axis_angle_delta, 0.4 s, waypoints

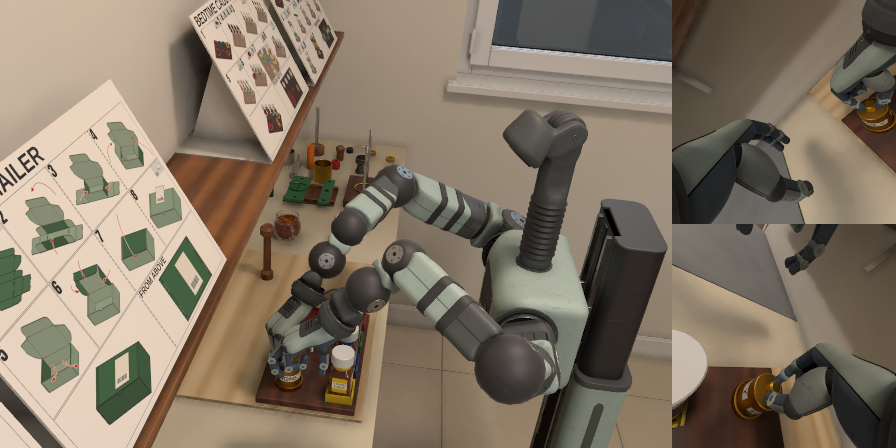R 499 175 91, -2 6 -100, 71 70 2, 7, tips 12 22 104, 14 45 105, 5 38 53, -8 36 47. L 452 300 181, 0 1 -100, -99 -16 0, 54, tips 13 -6 104, 20 -73 105, 5 -72 106, -8 -34 55. Base. Camera 321 1165 977, 9 -86 -51, -99 -14 6

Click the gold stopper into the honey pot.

right position: 0.0 0.0 -0.5; gripper: 0.8; thumb: 0.0 -0.1 0.0; index: 0.0 0.1 0.0; middle: 0.0 0.0 0.0; ring: 0.0 0.0 0.0
left position: 0.0 0.0 0.0; gripper: 5.4; thumb: 0.0 0.0 0.0; index: 0.0 0.0 0.0; middle: 0.0 0.1 0.0; ring: 0.0 0.0 -0.1
base: 0.0 0.0 0.0
